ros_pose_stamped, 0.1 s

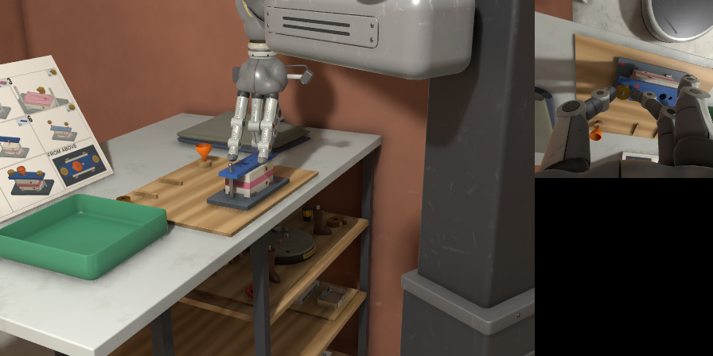R 573 -98 101, -1 2 -100, -62 79 2, 21, tips 0 -24 176, 30 101 175, 0 20 178, -30 105 173. Base. Camera -502 586 470, 79 -51 -33, -55 -84 -3
pose: {position: {x: 0.5728, y: -0.0978, z: 0.1014}, orientation: {x: 0.327, y: -0.945, z: -0.010, w: 0.000}}
gripper: {position: 0.0207}
thumb: {thumb_x: 0.0000, thumb_y: -0.0242, thumb_z: 0.1759}
index: {index_x: 0.0303, index_y: 0.1009, index_z: 0.1746}
middle: {middle_x: 0.0000, middle_y: 0.0198, middle_z: 0.1778}
ring: {ring_x: -0.0303, ring_y: 0.1046, ring_z: 0.1725}
base: {forward: 0.0000, left: 0.0000, turn_left: 0.000}

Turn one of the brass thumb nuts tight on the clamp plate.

pose: {position: {x: 0.5722, y: -0.0974, z: 0.1007}, orientation: {x: 0.328, y: -0.945, z: -0.010, w: 0.001}}
gripper: {position: 0.0204}
thumb: {thumb_x: 0.0000, thumb_y: -0.0252, thumb_z: 0.1759}
index: {index_x: 0.0303, index_y: 0.1019, index_z: 0.1746}
middle: {middle_x: 0.0000, middle_y: 0.0209, middle_z: 0.1778}
ring: {ring_x: -0.0303, ring_y: 0.1055, ring_z: 0.1725}
